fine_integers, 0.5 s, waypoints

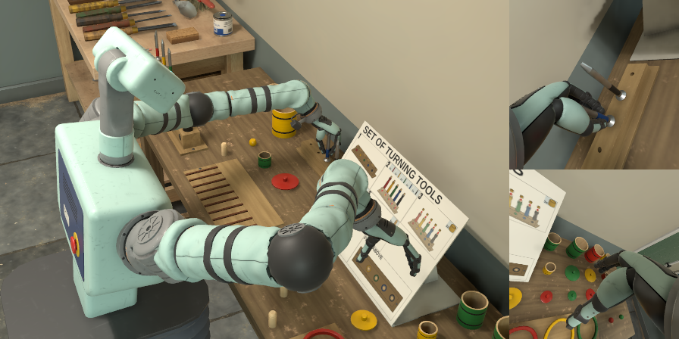R 463 -323 265, 0 0 -100, 78 -63 0, 81, tips 13 -10 103, 18 89 104, 3 90 105. L 699 299 75, 0 0 -100, -89 45 0, 4, tips 13 -29 104, 20 -47 105, 5 -44 105. Base. Camera -145 -1066 1146, 33 74 -58, 91 -41 0
46326,-32318,26478,-28324,-13508,6,8060,1264,-1036,10330,1782,8898,10428,341,8963,10528,69934,29901,7509,-16384,26740,2,420,1271,-2865,10431,2047,-4675,10542,530,-4415,10541,0,0,0

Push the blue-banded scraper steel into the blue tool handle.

46311,-32329,26483,-28319,-13507,-2,8060,1258,-1031,10331,1784,8896,10429,337,8961,10529,69926,29897,7511,-16381,26738,4,0,1357,-3766,10183,1935,-4071,10406,515,-4297,10362,7,-18,-1
